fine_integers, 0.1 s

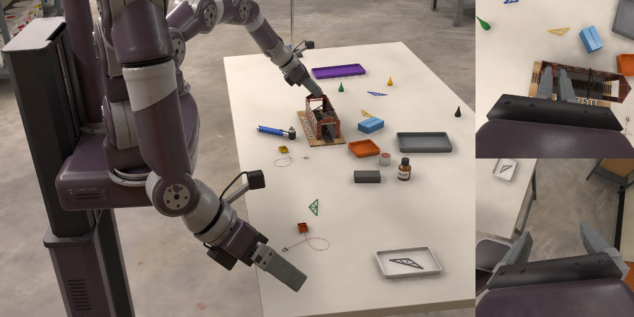R 302 -435 1060, 67 5 -74, 41 -85 32, 94. L 493 637 899, 65 4 -76, 7 -100 0, 15. Base. Camera 272 -1141 1660, -3 87 -49, 100 0 -6
30184,-43492,105975,26854,7835,10563,9400,49257,63665,89904,-29248,-994,-10780,1454,0,0,0

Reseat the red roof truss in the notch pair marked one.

30191,-43498,105967,26864,7830,10569,9400,49244,63692,88771,-29207,-993,-10803,1454,5,-10,0
